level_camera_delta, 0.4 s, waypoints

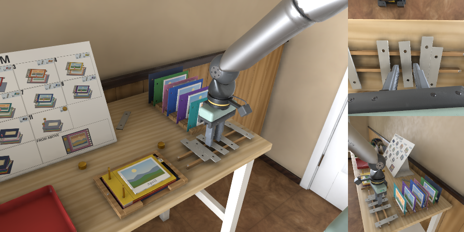R 145 504 678, 0 100 0, -73 0 -69, 29. Camera 536, 3 53 84, 100 -6 0

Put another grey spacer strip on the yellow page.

R499508499499500501500
